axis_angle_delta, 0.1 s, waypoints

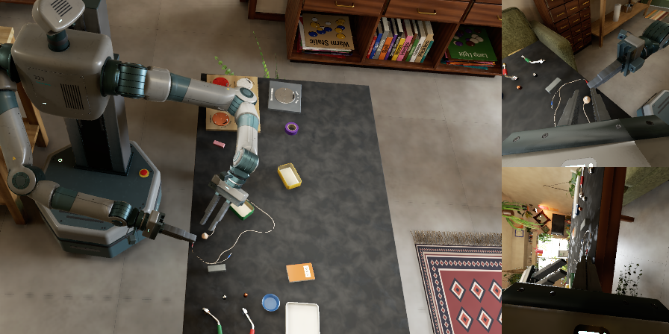R 471 524 19, 8 97 -24, -2 -24 -97, 1. L 435 572 73, 63 -37 -68, -51 -86 0, 26. Camera 1326 644 1734, -57 2 -82, -11 99 11

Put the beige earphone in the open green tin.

right position: 0.0 0.0 0.0; rotation: -0.05 -1.00 0.06 0.7; gripper: 0.0
left position: -0.3 0.0 -0.3; rotation: -0.07 -0.42 -0.90 1.8
